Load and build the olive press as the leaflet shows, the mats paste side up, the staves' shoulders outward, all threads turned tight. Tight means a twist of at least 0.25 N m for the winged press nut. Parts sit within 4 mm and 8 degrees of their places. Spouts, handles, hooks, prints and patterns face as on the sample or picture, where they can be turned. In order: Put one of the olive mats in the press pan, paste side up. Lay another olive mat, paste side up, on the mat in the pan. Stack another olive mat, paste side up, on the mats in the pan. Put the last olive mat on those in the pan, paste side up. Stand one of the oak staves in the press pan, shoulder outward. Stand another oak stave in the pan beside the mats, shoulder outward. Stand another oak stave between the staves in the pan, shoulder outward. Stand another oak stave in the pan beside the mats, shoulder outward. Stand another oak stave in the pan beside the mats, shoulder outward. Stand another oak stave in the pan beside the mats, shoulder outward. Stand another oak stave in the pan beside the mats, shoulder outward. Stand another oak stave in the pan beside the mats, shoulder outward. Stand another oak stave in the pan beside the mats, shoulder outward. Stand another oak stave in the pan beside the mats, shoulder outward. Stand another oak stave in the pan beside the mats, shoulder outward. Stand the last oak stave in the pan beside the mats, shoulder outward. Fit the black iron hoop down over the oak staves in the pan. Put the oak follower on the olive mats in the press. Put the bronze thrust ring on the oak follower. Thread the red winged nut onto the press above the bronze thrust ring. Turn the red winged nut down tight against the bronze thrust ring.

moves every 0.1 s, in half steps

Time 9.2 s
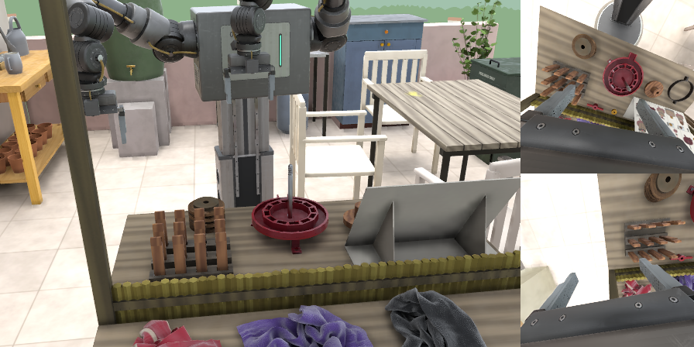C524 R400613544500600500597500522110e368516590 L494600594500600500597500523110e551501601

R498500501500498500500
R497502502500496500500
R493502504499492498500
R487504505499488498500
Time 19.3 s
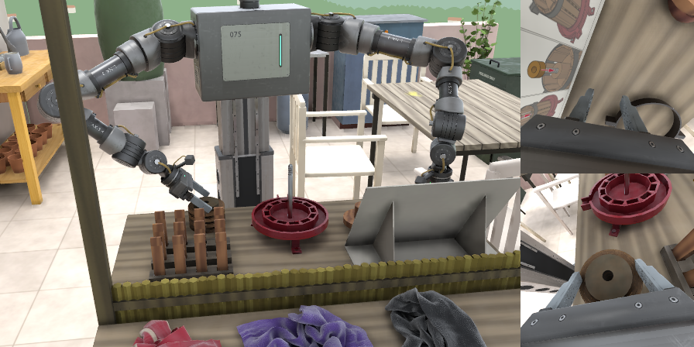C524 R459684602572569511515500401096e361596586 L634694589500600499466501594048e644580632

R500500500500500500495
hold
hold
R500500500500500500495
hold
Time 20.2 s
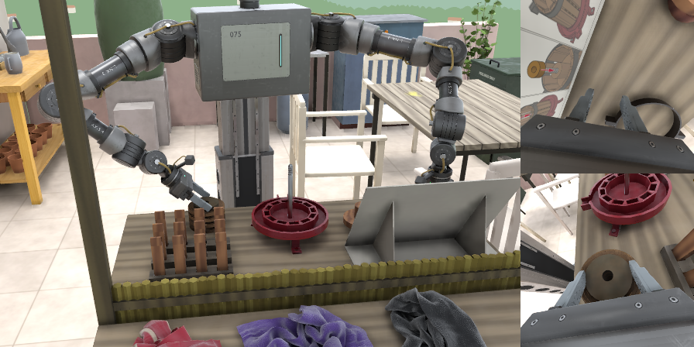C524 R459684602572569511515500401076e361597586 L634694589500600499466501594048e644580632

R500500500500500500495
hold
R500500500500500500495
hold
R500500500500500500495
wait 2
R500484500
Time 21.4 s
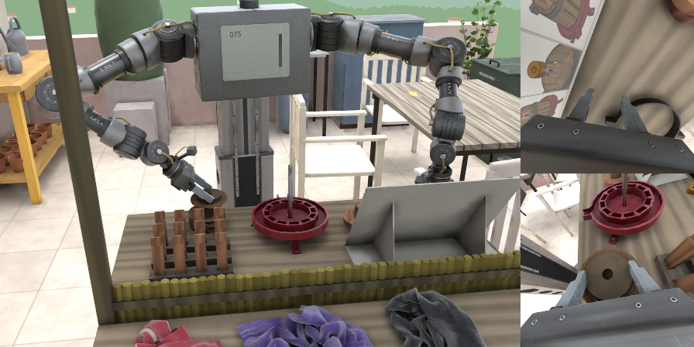C524 R463674599572569511515500401073e360592585 L634694589500600499466501594048e644580632

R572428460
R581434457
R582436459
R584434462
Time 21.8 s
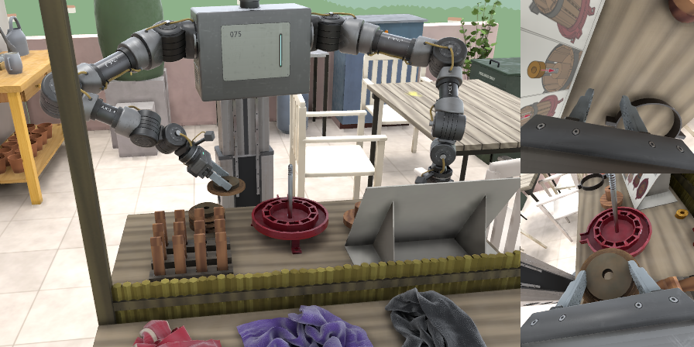C524 R478661591572569511515500401073e371587571 L634694589500600500466500594048e644580632

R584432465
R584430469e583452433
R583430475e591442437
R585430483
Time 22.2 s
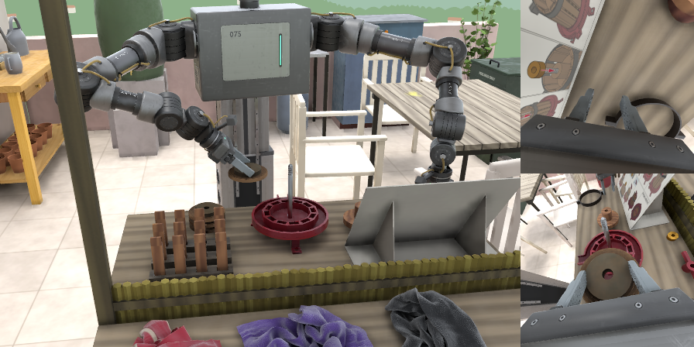C524 R495647585572569511515500401073e388578558 L634694589500600499466501594048e644580632

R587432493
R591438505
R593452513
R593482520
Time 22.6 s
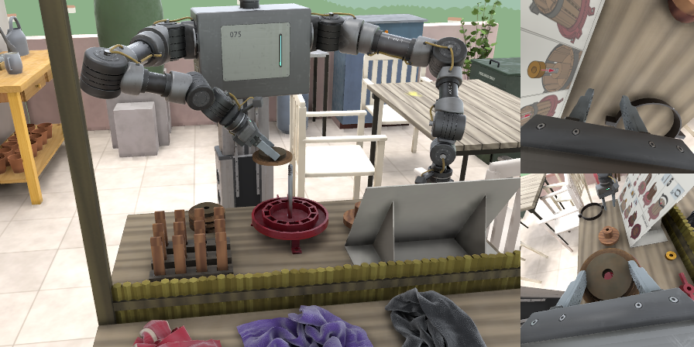C524 R513635585572569511515500401073e410568549 L634694589500600499466501594048e644580632

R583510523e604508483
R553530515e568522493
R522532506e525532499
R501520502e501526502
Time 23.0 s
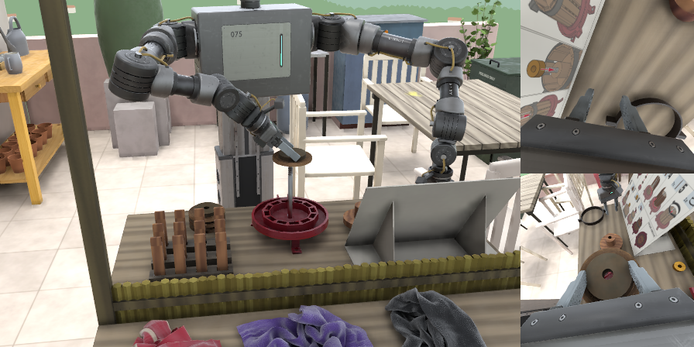C524 R525638588572569511515500401073e425571547 L634694589500600499466500594048e644580632

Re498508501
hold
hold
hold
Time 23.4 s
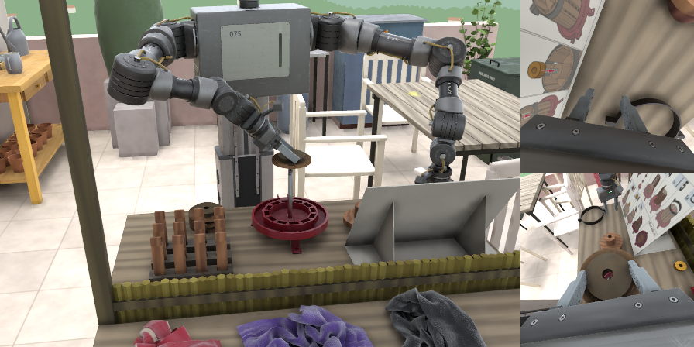C524 R525640588572568511515500401073e424572547 L634694589500600499466501594048e644580632

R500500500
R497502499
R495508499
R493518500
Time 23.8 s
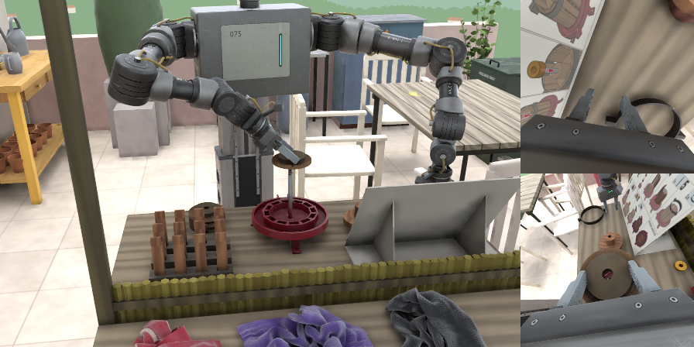C524 R525640588572569511515500401073e424573547 L634694589500600499466500594048e644580632

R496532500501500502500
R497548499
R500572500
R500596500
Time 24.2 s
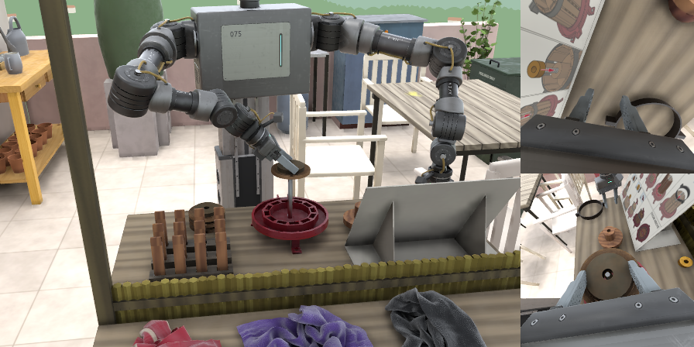C524 R525650588571569511516500401073e423582548 L634694589500600499466501594048e644580632

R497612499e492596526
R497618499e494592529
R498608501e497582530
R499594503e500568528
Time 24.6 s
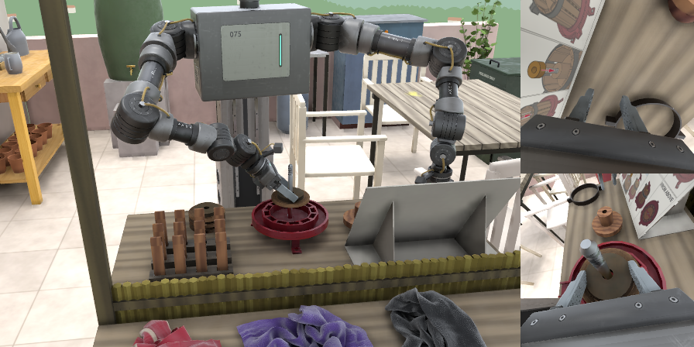C524 R524670588571569512516500401073e422600554 L634694589500600499466501594048e644580632

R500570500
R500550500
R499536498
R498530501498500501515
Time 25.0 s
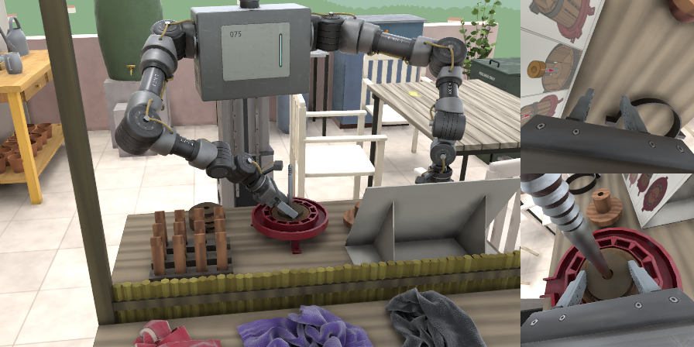C524 R524685588571569511516500401073e422609557 L634694589500600499466501594048e644580632

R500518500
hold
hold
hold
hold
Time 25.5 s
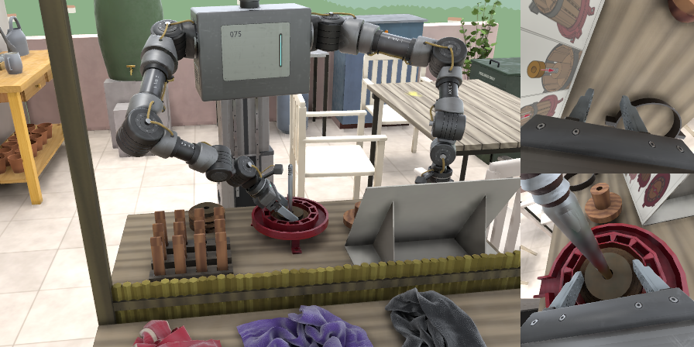C524 R524687588571569511515500401088e422610558 L634694589500600499466501594048e644580632

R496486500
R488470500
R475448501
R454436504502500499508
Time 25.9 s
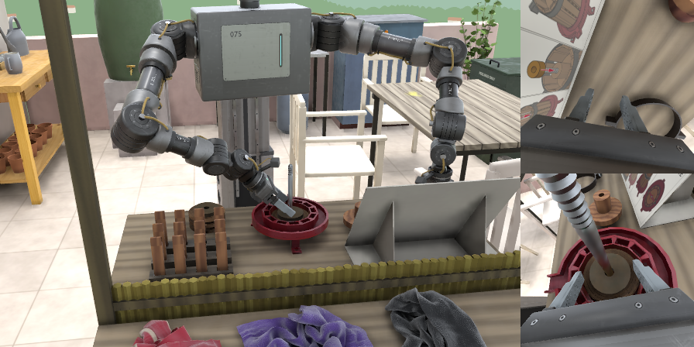C524 R521680588571569511515499401088e419607557 L634694589500600499466500594048e644580632

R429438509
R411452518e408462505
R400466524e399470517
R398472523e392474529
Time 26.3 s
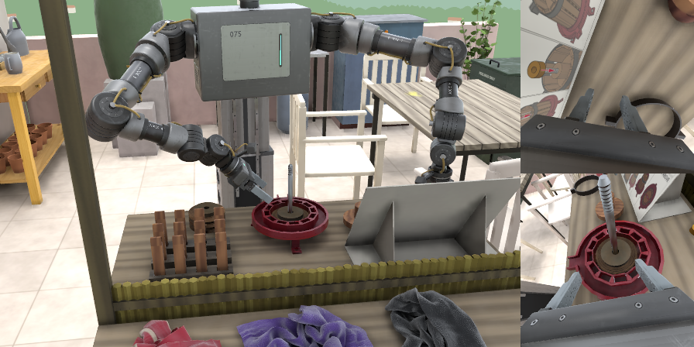C524 R503671591571569511515500401096e402599558 L634694589500600499466500594048e644580632

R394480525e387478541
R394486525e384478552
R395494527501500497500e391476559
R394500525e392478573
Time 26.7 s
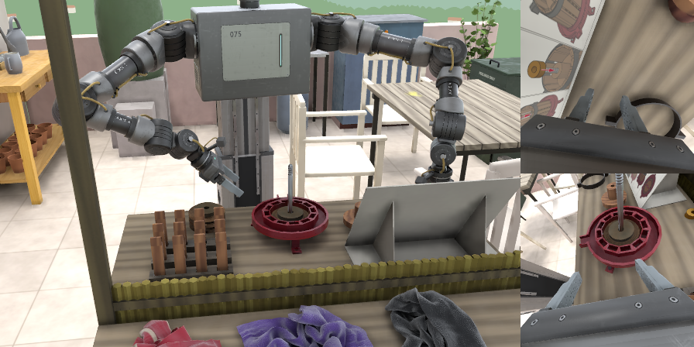C524 R481668596572568511515500401096e379594568 L634694589500600499466500594048e644580632

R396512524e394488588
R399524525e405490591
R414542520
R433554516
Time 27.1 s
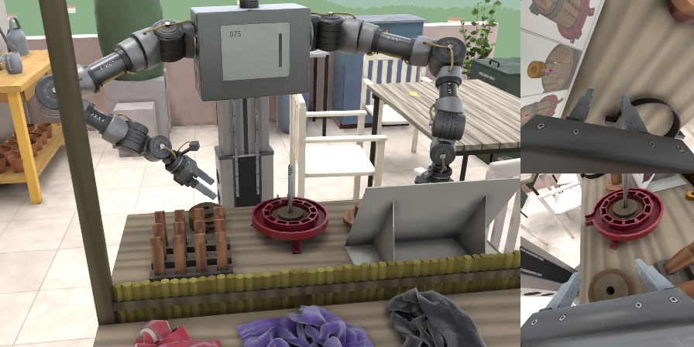C524 R464673600572568511515500401096e361592584 L634694589500600499466501594048e644580632

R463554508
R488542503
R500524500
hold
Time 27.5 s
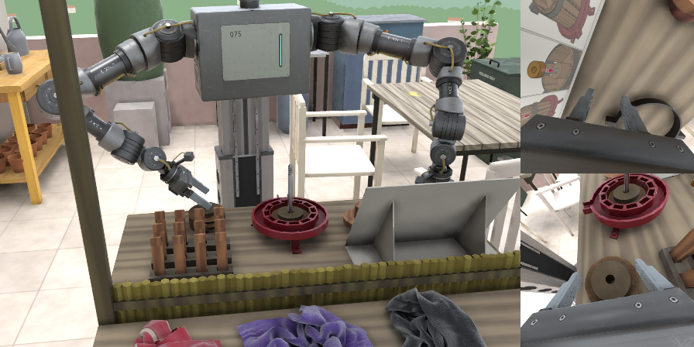C524 R459681601572568511515500401096e360595587 L634694589500600500466500594048e644580632

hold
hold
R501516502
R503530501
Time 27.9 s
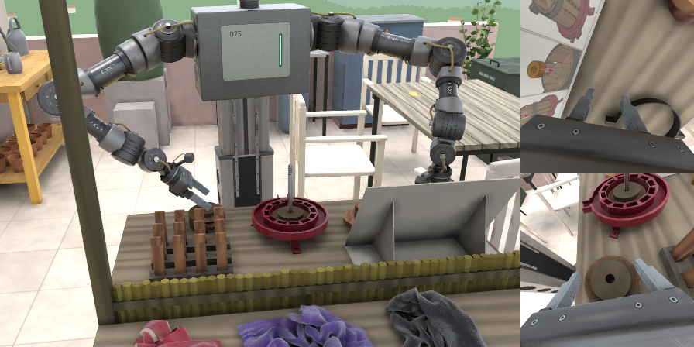C524 R459682602572568511515500401096e360595587 L634694589500600499466501594048e644580632

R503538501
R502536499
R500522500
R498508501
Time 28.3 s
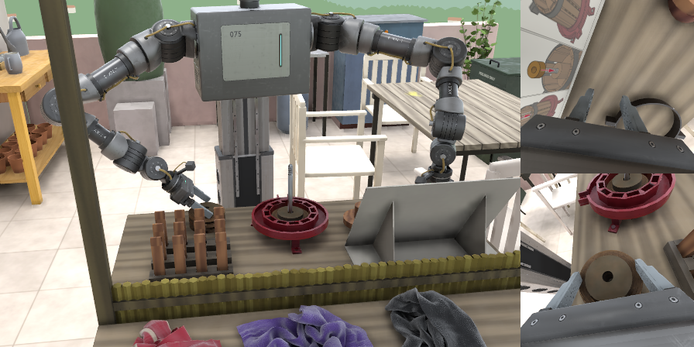C524 R460689602572568511515500401096e363600586 L634694589500600499466500594048e644580632

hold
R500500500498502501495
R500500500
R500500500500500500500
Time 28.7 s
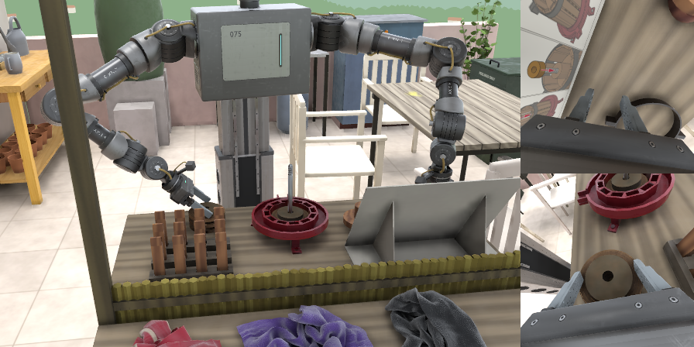C524 R460689602572569510514500401091e362600587 L634694589500600499466501594048e644580632

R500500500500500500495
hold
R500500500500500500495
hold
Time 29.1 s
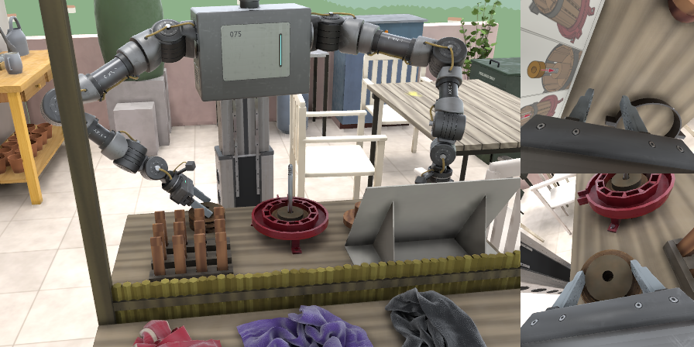C524 R460689602572568510515500401081e362600587 L634694589500600499466501594048e644580632

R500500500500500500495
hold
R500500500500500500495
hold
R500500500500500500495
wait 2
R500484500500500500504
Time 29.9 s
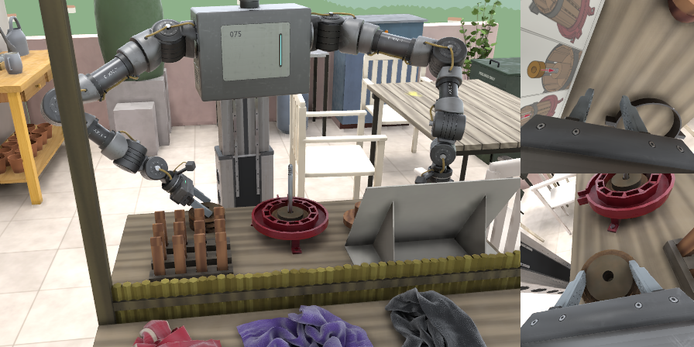C524 R460689602572568510515500401076e362600587 L634694589500600499466501594048e644580632

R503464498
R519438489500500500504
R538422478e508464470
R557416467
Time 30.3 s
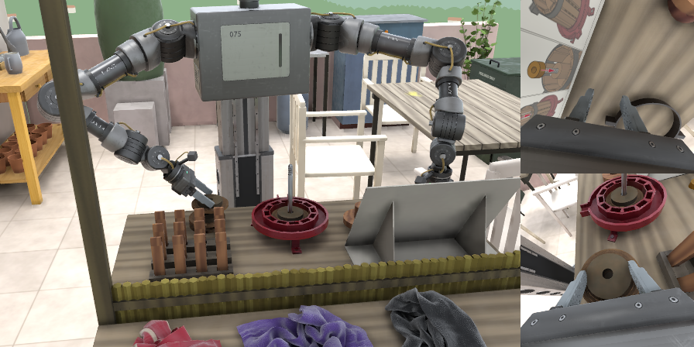C524 R463678599572569510514500401073e362595585 L634694589500600499466501594048e644580632

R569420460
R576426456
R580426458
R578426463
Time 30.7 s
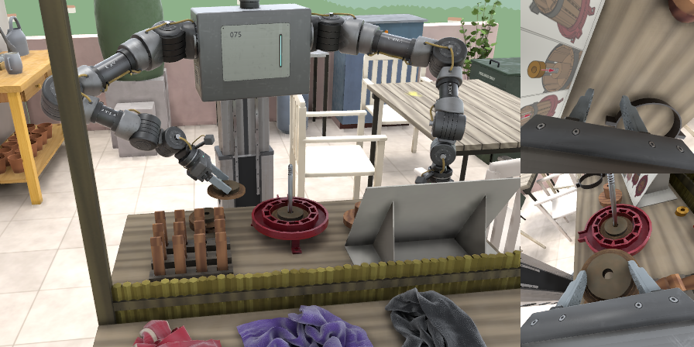C524 R478663591572569510515500401073e371589572 L634694589500600499466500594048e644580632

R580424467
R582424473e582446431
R584424477e592440435
R585424483
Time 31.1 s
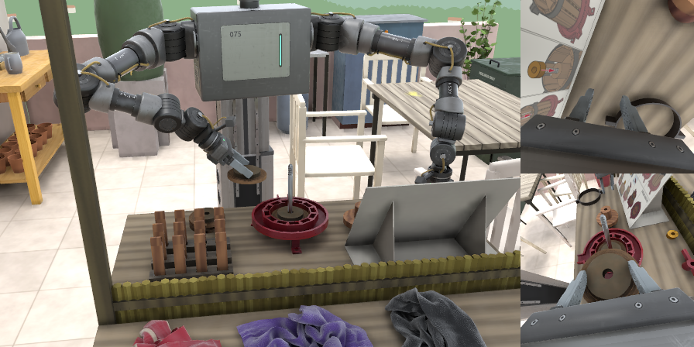C524 R494648585572569510514500401073e387579559 L634694589500600499466501594048e644580632

R587428491
R592436499
R597448511
R597478520e623476472
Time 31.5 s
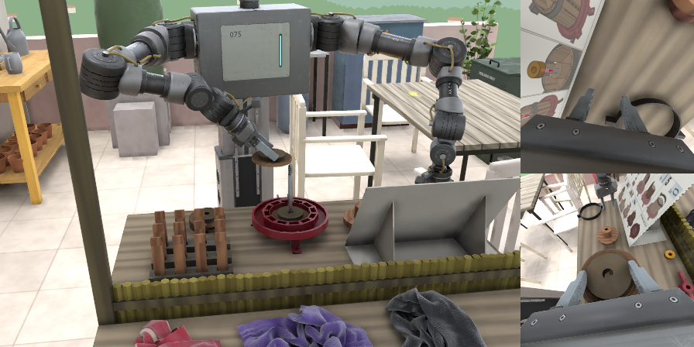C524 R513635584572569510514500401073e409568549 L634694589500600499466501594048e644580632

R587508526
R555528519
R524532509
R501522502
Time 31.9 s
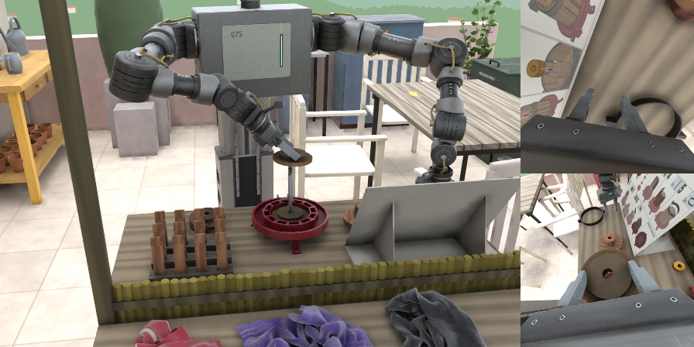C524 R526638588572569510515500401073e425572547 L634694589500600499466500594048e644580632

hold
hold
hold
hold
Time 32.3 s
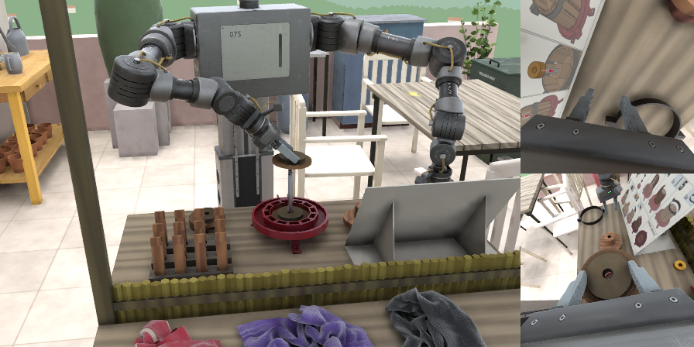C524 R525640588572569510514500401073e424573547 L634694589500600499466501594048e644580632

hold
R495504499502500496500
R489510497503500494500
R492520498
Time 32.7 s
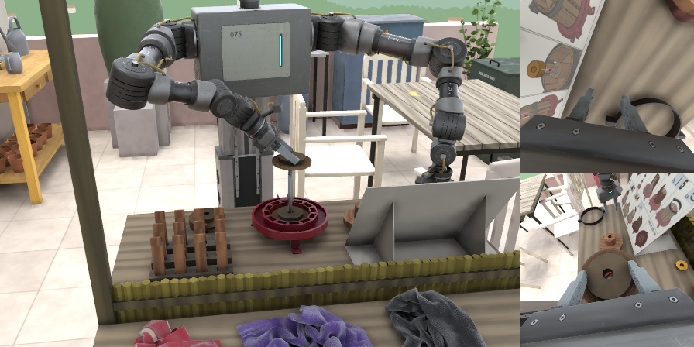C524 R525641588573567511514501401073e422576547 L634694589500600499466501594048e644580632

R496532500501500497500
R500550500
R500570500e492562514
R500586500e492572518
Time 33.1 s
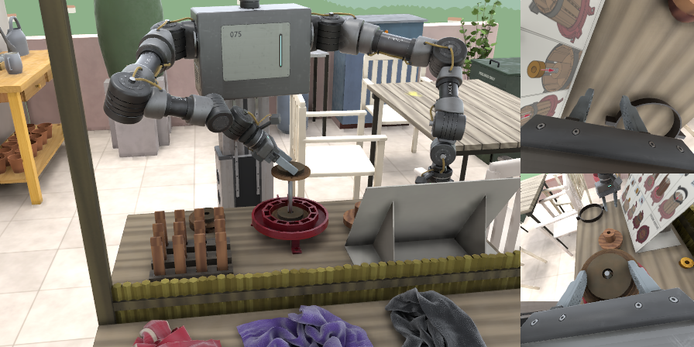C524 R524648588574566511515501401073e419586549 L634694589500600499466501594048e644580632

R498598501e493578523
R498602501
R498598501
R500584500
